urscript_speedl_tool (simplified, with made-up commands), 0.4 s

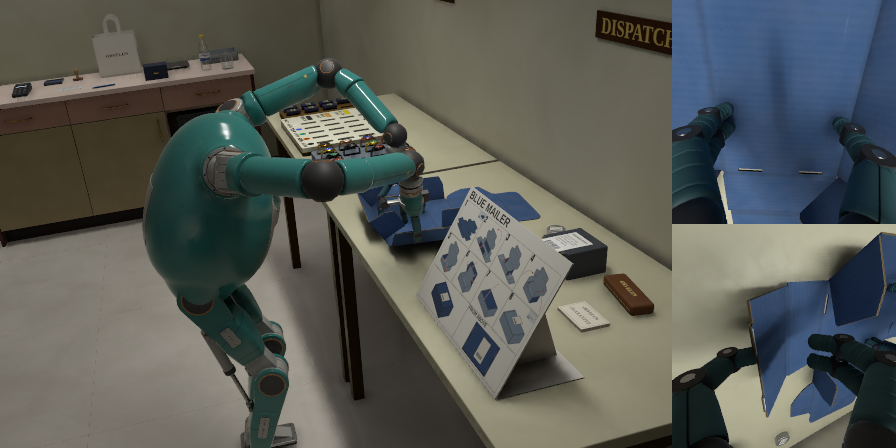R 139 803 1691, 3 93 36, -15 -35 92, 45, tips 0 -31 129, 12 31 130, -12 31 131. L 129 859 1960, 2 99 -11, -99 1 -12, 111, tips 0 64 146, 12 -63 147, -12 -64 147. Base. Camera 879, -4 41 91, 100 9 0

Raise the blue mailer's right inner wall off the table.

right: speedl(in_tool([-0.005, 0.112, -0.047, -0.51, -0.14, -0.07]), a=5)
right: rq_move(167)
right: set_thumb([0.000, 0.000, 0.000])
right: set_index([0.000, 0.000, 0.000])
right: set_middle([0.000, 0.000, 0.000])
left: speedl(in_tool([0.000, 0.000, 0.000, 0.00, 0.00, 0.00]), a=5)
left: rq_move(63)
left: set_thumb([0.000, 0.000, 0.000])
left: set_index([0.000, 0.000, 0.000])
left: set_middle([0.000, 0.003, 0.000])
set_base([0.000, 0.000, 0.000])
